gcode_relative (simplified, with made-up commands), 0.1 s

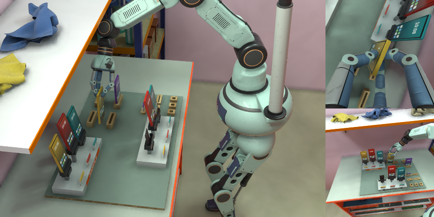R 610 121 216, 20 54 -82, 96 -29 4, 9, tips 0 -11 147, 11 7 147, -11 8 147. Base. Camera 514 1472 1231, -9 -77 -63, -99 11 0

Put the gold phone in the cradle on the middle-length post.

G91 G1 X-11.3 Y17.5 Z9.4 A0.5 B-0.1 C-0.2 S0.0
